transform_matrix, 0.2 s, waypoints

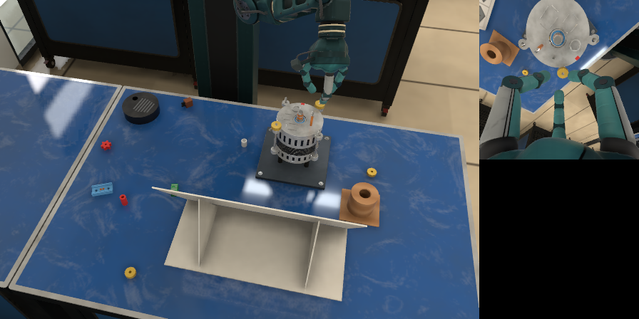R 364 386 224, 0 0 -100, -98 -22 0, 35, tips 0 -26 153, 22 13 152, -23 13 153. Base. Camera 1214 387 981, -61 -16 -78, -24 97 -1
matrix: 0.218 -0.976 0.004 0.364 -0.976 -0.217 0.002 0.386 -0.001 -0.005 -1.000 0.224; gripper: 0.035; thumb: 0.000 -0.026 0.153; index: 0.022 0.013 0.152; middle: -0.023 0.013 0.153
base: 0.000 0.000 0.000

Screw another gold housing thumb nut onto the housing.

matrix: 0.192 -0.981 0.010 0.367 -0.981 -0.192 0.009 0.386 -0.007 -0.012 -1.000 0.232; middle: -0.022 0.013 0.153
